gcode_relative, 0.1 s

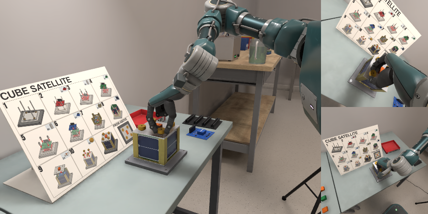R 459 -56 123, 0 0 -100, 99 -15 0, 17, tips 16 31 124, 23 63 125, 6 64 125, -10 40 63, -21 39 58. Base. Camera 269 620 420, 26 -91 -31, -96 -27 -1

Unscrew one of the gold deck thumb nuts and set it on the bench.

G91 G1 X-0.2 Y-0.3 Z0.1 A0.0 B0.0 C6.5 S2.3
